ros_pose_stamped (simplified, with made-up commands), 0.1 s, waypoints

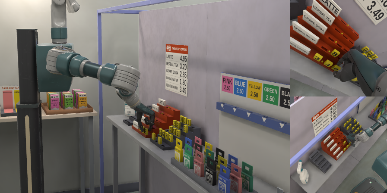R 457 -22 42, 2 0 -100, 98 19 1, 10, tips 15 29 125, 15 64 125, 7 44 71, -10 41 64, -22 39 57. Base. Camera 218 -1996 519, 12 98 -16, 99 -12 0
pose: {position: {x: 0.4572, y: -0.0221, z: 0.0422}, orientation: {x: 0.635, y: 0.772, z: 0.003, w: 0.007}}
gripper: {position: 0.0100}
thumb: {thumb_x: 0.0153, thumb_y: 0.0290, thumb_z: 0.1246}
index: {index_x: 0.0151, index_y: 0.0641, index_z: 0.1255}
middle: {middle_x: 0.0067, middle_y: 0.0437, middle_z: 0.0708}
ring: {ring_x: -0.0100, ring_y: 0.0413, ring_z: 0.0643}
little: {little_x: -0.0216, little_y: 0.0391, little_z: 0.0575}
base: {forward: 0.0000, left: 0.0000, turn_left: 0.000}

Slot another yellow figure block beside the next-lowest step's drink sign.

pose: {position: {x: 0.4570, y: -0.0218, z: 0.0422}, orientation: {x: 0.635, y: 0.772, z: 0.018, w: 0.021}}
gripper: {position: 0.0110}
thumb: {thumb_x: 0.0157, thumb_y: 0.0285, thumb_z: 0.1241}
index: {index_x: 0.0144, index_y: 0.0654, index_z: 0.1260}
middle: {middle_x: 0.0058, middle_y: 0.0437, middle_z: 0.0726}
ring: {ring_x: -0.0101, ring_y: 0.0412, ring_z: 0.0653}
little: {little_x: -0.0210, little_y: 0.0391, little_z: 0.0583}
base: {forward: 0.0001, left: -0.0003, turn_left: 0.000}
